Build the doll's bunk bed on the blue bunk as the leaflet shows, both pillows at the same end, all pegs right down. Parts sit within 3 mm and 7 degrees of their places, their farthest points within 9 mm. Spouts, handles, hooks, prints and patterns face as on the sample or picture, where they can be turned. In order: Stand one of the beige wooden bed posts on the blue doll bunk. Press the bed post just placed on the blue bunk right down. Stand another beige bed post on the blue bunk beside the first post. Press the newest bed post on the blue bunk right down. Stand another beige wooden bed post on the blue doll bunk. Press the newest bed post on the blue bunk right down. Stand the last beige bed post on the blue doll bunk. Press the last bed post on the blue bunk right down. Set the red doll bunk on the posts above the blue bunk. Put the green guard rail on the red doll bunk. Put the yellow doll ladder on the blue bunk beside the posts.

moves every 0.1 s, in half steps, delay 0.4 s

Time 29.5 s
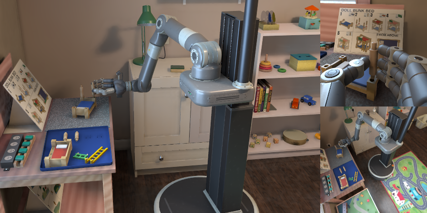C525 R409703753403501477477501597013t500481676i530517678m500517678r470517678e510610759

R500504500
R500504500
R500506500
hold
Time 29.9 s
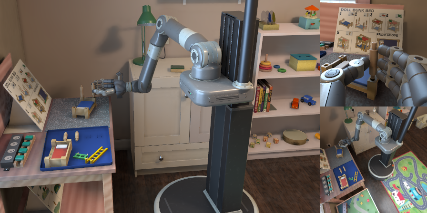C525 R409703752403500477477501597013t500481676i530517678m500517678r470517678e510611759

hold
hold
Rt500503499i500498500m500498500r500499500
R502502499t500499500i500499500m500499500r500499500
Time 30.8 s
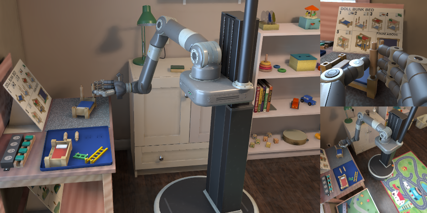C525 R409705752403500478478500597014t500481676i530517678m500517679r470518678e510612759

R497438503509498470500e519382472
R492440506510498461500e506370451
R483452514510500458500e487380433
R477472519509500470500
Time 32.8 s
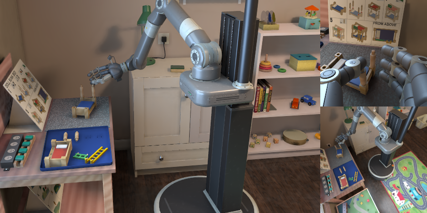C525 R406691758408534479477500597027t500473676i530524678m500524678r470524678e510581748

hold
Rt500498501
R503526500
Rt500498502
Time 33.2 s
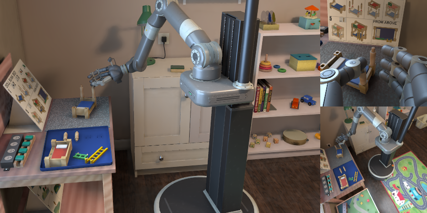C525 R406694758408533479477500597026t500474675i530524678m500524678r470524678e509584749

R503522500
R503502500t500498502
R503482497506498498500
R505470493507496499500
R509466485510492497500
R508466462517482489500t500501500
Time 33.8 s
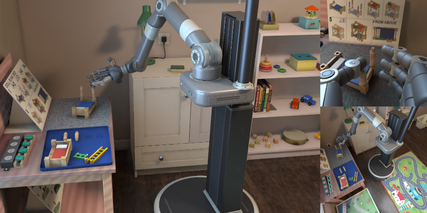C525 R406694758408533478478502597027t500474675i530524678m500524678r470524678e509584749

R499464436525470483500t500501499
R484472407534460478500
R470486387538454474500
R464502380541452472500
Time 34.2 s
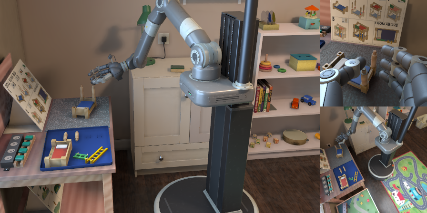C525 R407689757410536477474498597029t500472677i530524678m500524678r470524678e510578745

R464510380540454473500
R470516380538456474500e453480417
R474520382537456475500e460490429
R478524387537458475500e457498432
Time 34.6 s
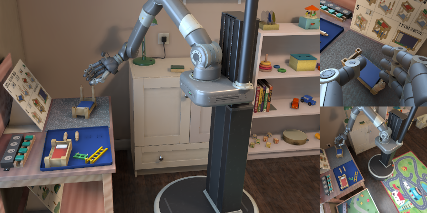C525 R405684738425556464447483583028t500473676i530524678m500524678r470524678e505565730

R482528389535460477500e455504426
R486532388535460477500e452512418
R493538387535460477500e451520414
R497542389535460477500e449530415
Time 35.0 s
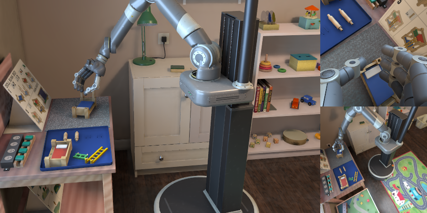C525 R398687711451579463419475553028t500473676i530524678m500524678r470524678e494560713

R503550392534462478500e449540418
R505560398532464479500e450548410
R509568413527470483500
R510570427523476487500
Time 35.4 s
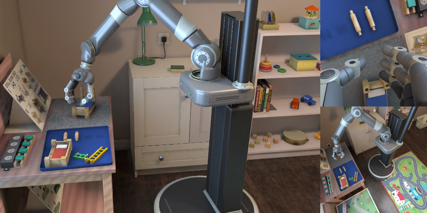C525 R395695687477594474404481520028t500473676i530524678m500524678r470524678e484563696

R509556454514484491500
R505538478507492497500
R503518495
R502506499500498500500
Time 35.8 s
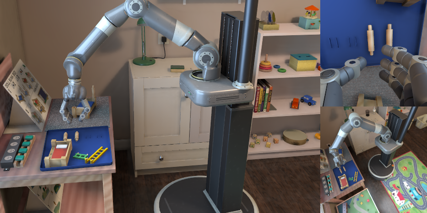C525 R396708665496600493401496491028t500473676i530524678m500524678r470524678e473573677

hold
hold
R502518499
R503536497
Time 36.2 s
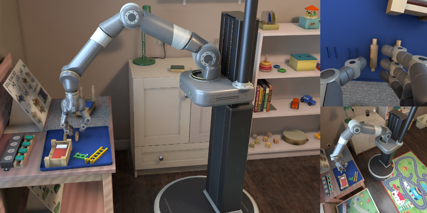C525 R398717659501600500402501483028t500473676i530524678m500524678r470524678e469580668

R503538500
R498524501
R501510502500502500500
Ri500501500m500501500
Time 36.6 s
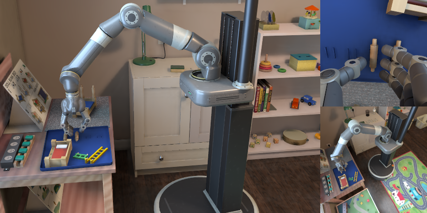C525 R398718659501600500402501482028t500473676i530524678m500524678r470524678e468581669

R500504500
hold
Rt500504500i500496500m500496500r500496500
R501504502
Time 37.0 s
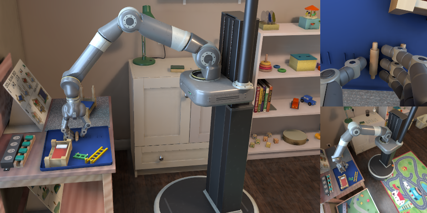C525 R398724659501600500402501483027t500473676i530524678m500524678r470524678e466585668

R501506502t500505500i500496500m500496500r500496500
Rt500505500i500496500m500496500r500496500
Ri500496500m500496500r500496500
Rt500505500i500496500m500496500r500496500
Rt500505500i500496500m500496500r500496500
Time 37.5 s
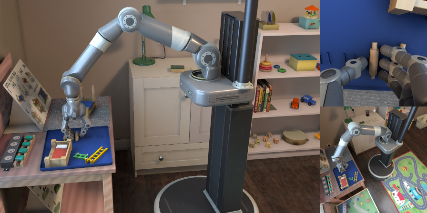C525 R398724659501600500401501483022t500475676i530521678m500521678r470521678e466585668

Ri500501500m500501500r500501500
R503506500t500501500i500499500m500499500r500499500
R503498500t500504498i500498499m500498499r500498499
R503486500t500505498i500496499m500496499r500496499
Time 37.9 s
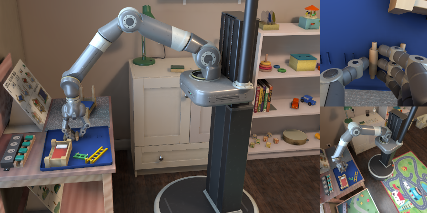C525 R398724659501600500401501483015t500479676i530517678m500518678r470517678e466585668

R500470500
R500462500t500505498i500495499m500496499r500496499
R500474500i500496499
hold
hold
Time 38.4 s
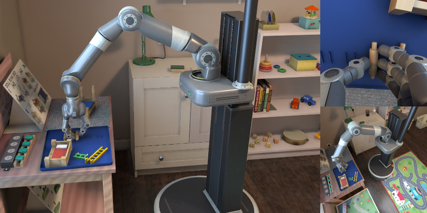C525 R398722659501600500401501483013t500481676i530517678m500517678r470517678e467584668

hold
R501482502
R505460506497500500500
R513428516492500499500
R523404525487500497500
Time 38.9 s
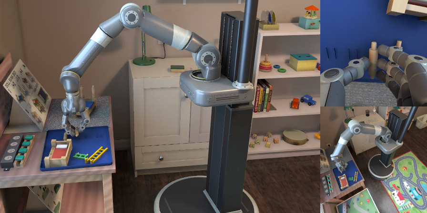C525 R398717659501600500401501483013t500480676i530516678m500517678r470517678e468580668

R534392542478500495500
R543394556469502494500
R544404573461506493500e554450585
R544416580454510491500e546468576
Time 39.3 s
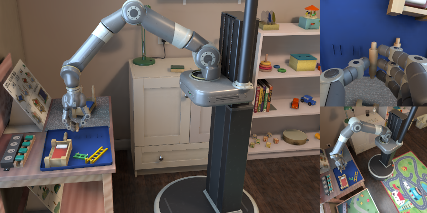C525 R399709660501600497402501483013t500480676i530516678m500517678r470517678e472574671

R537432583447518492500e533488576
R529448587444528494500e528504588
R517464587443538500500e527514599
R510478582444546504500e528524604
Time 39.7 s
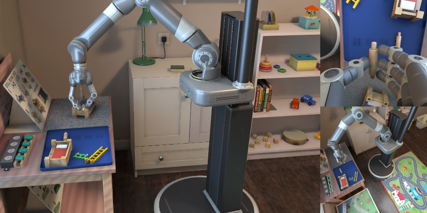C525 R408686671504597477401500484013t500480676i530516678m500517678r470517678e484560688

R499494575447548507500e528532601
R491506569449550510500
R481516562453554515500
R474526557457556520500
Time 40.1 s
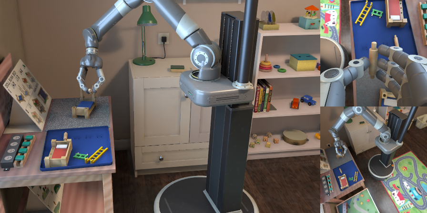C525 R415674688497581441400500504013t500480676i530516678m500517678r470517678e492558706

R465536552461556524500
R454546548465556526500
R444560543469558528500
R438572535473558530500e488618561
